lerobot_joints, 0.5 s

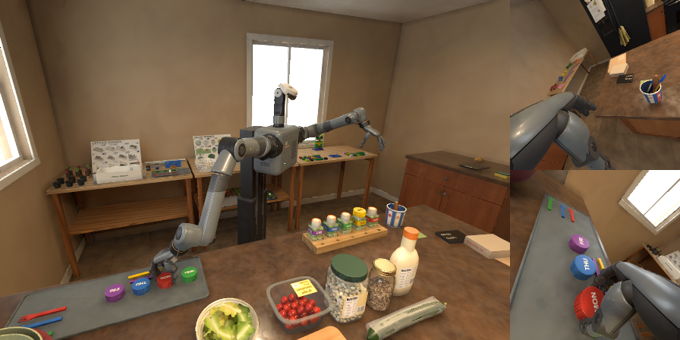R joints 37 107 -124 76 116 -43 131, -23 -796 29, 1 0 -100, -97 -23 -1, 52, tips 17 11 123, 27 80 125, 6 80 125, -13 40 66. L joints 4 86 19 124 78 -80 34, 513 382 359, 1 -1 -100, -100 0 -1, 96, tips 17 13 122, 29 -106 123, 6 -107 125, -18 -107 121. Torso joints 782. Base. Camera 626 -1273 701, -47 82 -32, 87 50 1
{"right_j1.pos": 36.8, "right_j2.pos": 106.5, "right_j3.pos": -124.3, "right_j4.pos": 75.5, "right_j5.pos": 116.3, "right_j6.pos": -43.0, "right_j7.pos": 130.9, "right_grip.pos": 54, "right_thumb_x.pos": 17.1, "right_thumb_y.pos": 11.2, "right_thumb_z.pos": 123.5, "right_index_x.pos": 26.6, "right_index_y.pos": 80.0, "right_index_z.pos": 124.5, "right_middle_x.pos": 5.6, "right_middle_y.pos": 79.6, "right_middle_z.pos": 124.7, "right_ring_x.pos": -13.1, "right_ring_y.pos": 40.3, "right_ring_z.pos": 66.0, "left_j1.pos": 4.0, "left_j2.pos": 85.9, "left_j3.pos": 18.6, "left_j4.pos": 123.6, "left_j5.pos": 78.5, "left_j6.pos": -79.6, "left_j7.pos": 33.9, "left_grip.pos": 100, "left_thumb_x.pos": 16.9, "left_thumb_y.pos": 12.7, "left_thumb_z.pos": 122.0, "left_index_x.pos": 29.1, "left_index_y.pos": -106.0, "left_index_z.pos": 123.5, "left_middle_x.pos": 5.6, "left_middle_y.pos": -106.9, "left_middle_z.pos": 124.6, "left_ring_x.pos": -18.0, "left_ring_y.pos": -107.0, "left_ring_z.pos": 121.0, "t1.pos": 781.8, "forward.pos": 0.0, "left.pos": 0.0, "turn_left.pos": 0.0}

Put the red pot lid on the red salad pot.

{"right_j1.pos": 39.9, "right_j2.pos": 121.8, "right_j3.pos": -118.2, "right_j4.pos": 92.8, "right_j5.pos": 94.3, "right_j6.pos": -45.4, "right_j7.pos": 136.2, "right_grip.pos": 36, "right_thumb_x.pos": 18.0, "right_thumb_y.pos": 29.4, "right_thumb_z.pos": 121.3, "right_index_x.pos": 25.6, "right_index_y.pos": 70.7, "right_index_z.pos": 123.3, "right_middle_x.pos": 5.6, "right_middle_y.pos": 71.6, "right_middle_z.pos": 122.4, "right_ring_x.pos": -13.2, "right_ring_y.pos": 40.4, "right_ring_z.pos": 60.8, "left_j1.pos": 3.8, "left_j2.pos": 85.8, "left_j3.pos": 18.7, "left_j4.pos": 123.5, "left_j5.pos": 78.5, "left_j6.pos": -79.6, "left_j7.pos": 33.7, "left_grip.pos": 100, "left_thumb_x.pos": 16.9, "left_thumb_y.pos": 12.7, "left_thumb_z.pos": 122.0, "left_index_x.pos": 29.1, "left_index_y.pos": -106.0, "left_index_z.pos": 123.5, "left_middle_x.pos": 5.6, "left_middle_y.pos": -106.9, "left_middle_z.pos": 124.6, "left_ring_x.pos": -18.0, "left_ring_y.pos": -107.0, "left_ring_z.pos": 121.0, "t1.pos": 781.8, "forward.pos": 0.0, "left.pos": 0.0, "turn_left.pos": 0.0}
